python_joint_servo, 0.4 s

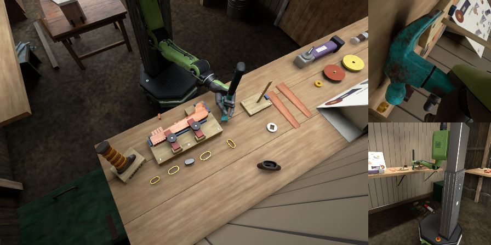R joints 28 14 73 -21 -75, 740 -342 909, 69 -71 -15, 71 70 -6, 0, tips 12 44 121, 19 64 127, 6 41 65, -10 40 60. Torso joints 663. Base. Camera 876 -736 1623, -30 31 -90, 73 68 -1
arm.servo_j([0.497, 0.240, 1.265, -0.368, -1.313])
arm.gripper.move(0.000)
arm.move_thumb(0.012, 0.044, 0.121)
arm.move_index(0.019, 0.064, 0.127)
arm.move_middle(0.006, 0.041, 0.065)
arm.move_ring(-0.010, 0.040, 0.060)
torso.move(0.663)
base.move(0.000, 0.000, 0.000)

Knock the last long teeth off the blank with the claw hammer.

arm.servo_j([0.494, 0.242, 1.221, -0.327, -1.325])
arm.move_thumb(0.017, 0.074, 0.106)
arm.move_index(0.022, 0.034, 0.111)
arm.move_middle(0.007, 0.043, 0.064)
arm.move_ring(-0.010, 0.041, 0.057)
